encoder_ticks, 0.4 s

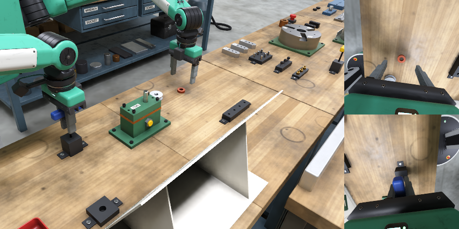R joints 112 23 -107 111 -74 76 3, 494 -35 86, 0 0 -100, -98 19 0, 17. L joints 116 59 -120 94 102 -81 -73, 604 419 67, 0 0 -100, 97 -23 0, 80. Torso joints 534. Camera 984 -468 580, -34 74 -58, 88 46 7
3324,2315,829,3306,1209,2909,2083,17,3363,2722,678,3115,3210,1127,1213,80,534

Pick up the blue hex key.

3351,2313,911,3266,1266,3003,1680,0,3364,2722,679,3114,3211,1126,1213,80,533
